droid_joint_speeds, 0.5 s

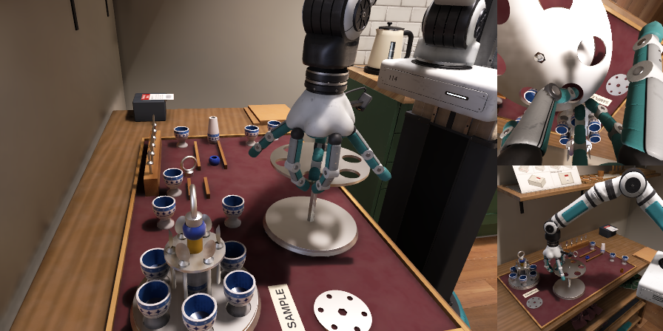R joints -21 39 90 0 51 -24, 612 213 161, 0 0 -100, 71 71 0, 18, tips 0 -17 146, 111 -36 131, 10 14 147, -10 13 146, -113 -36 129. Torso joints 741. Base. Camera 937 601 431, -42 -79 -45, -89 45 4

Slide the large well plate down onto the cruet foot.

[0.00, 0.00, 0.00, 0.00, 0.00, 0.00, 0.99, 0.000, 0.019, 0.000, 0.000, 0.000, 0.000, -0.007, -0.010, 0.000, 0.011, -0.013, 0.000, 0.000, 0.000, 0.000, 0.000, 0.000, 0.000, 0.000]
